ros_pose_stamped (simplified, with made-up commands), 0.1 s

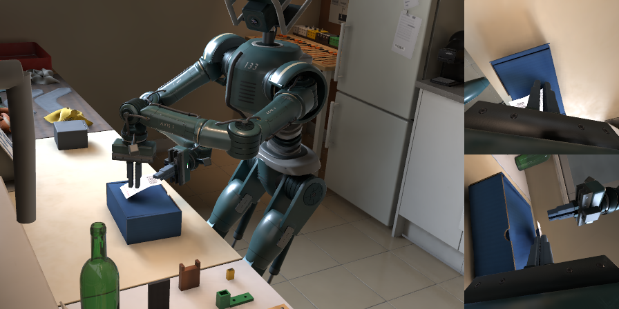R 429 85 884, 90 43 -8, 9 0 100, 0. L 528 153 912, 0 0 -100, 83 -56 0, 7. Base. Camera 1021 1513 1602, -47 -80 -38, -87 48 6
right_pose: {position: {x: 0.4292, y: 0.0853, z: 0.8840}, orientation: {x: 0.404, y: 0.615, z: 0.581, w: 0.348}}
right_gripper: {position: 0.0001}
left_pose: {position: {x: 0.5277, y: 0.1533, z: 0.9125}, orientation: {x: 0.882, y: 0.471, z: 0.000, w: 0.001}}
left_gripper: {position: 0.0072}
base: {forward: 0.0000, left: 0.0000, turn_left: 0.000}

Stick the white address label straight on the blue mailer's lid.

right_pose: {position: {x: 0.4290, y: 0.0849, z: 0.8822}, orientation: {x: 0.405, y: 0.616, z: 0.579, w: 0.347}}
right_gripper: {position: 0.0000}
left_pose: {position: {x: 0.5277, y: 0.1463, z: 0.9110}, orientation: {x: 0.882, y: 0.471, z: 0.000, w: 0.001}}
left_gripper: {position: 0.0086}
